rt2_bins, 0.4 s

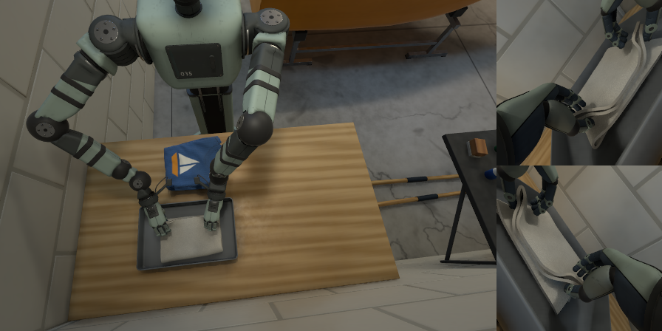R 523 -189 48, 32 10 -94, 91 26 33, 25, tips 13 20 104, 18 59 105, 3 58 105, -10 59 102. L 524 -27 46, 31 -9 -95, -91 25 -32, 24, tips 12 -21 105, 18 -57 105, 4 -58 105, -10 -58 103. Base. Camera 656 74 982, -35 7 -94, 10 99 3

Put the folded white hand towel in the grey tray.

0 118 128 130 126 136 128 153 128 126 128 128 131 128 128 130 128 128 131 128 116 129 130 130 137 128 155 128 131 128 128 126 128 128 125 128 128 126 128 128 128 128
